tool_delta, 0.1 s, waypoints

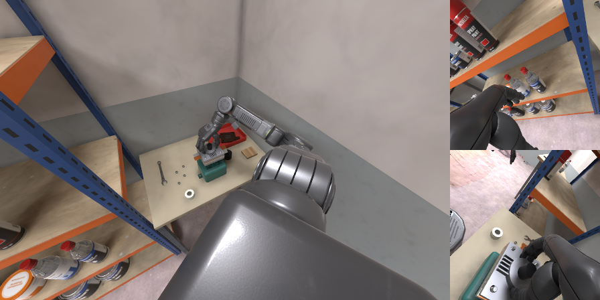R -74 524 490, 0 100 1, -88 0 -47, 49, tips 16 13 124, 24 76 125, 6 76 125, -10 43 56, -22 42 51. L -394 574 -70, 0 100 0, 80 0 -60, 96, tips 15 12 123, 21 -106 124, 4 -106 125, -13 -107 122, -28 -104 102. Base. Head -58 47. Camera 717, 0 74 68, 100 0 0

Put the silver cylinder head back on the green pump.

R499500499500500501507t500496500i500504501m500504500r500500500l501500501 L499500500500500500500 B500500500 E505500
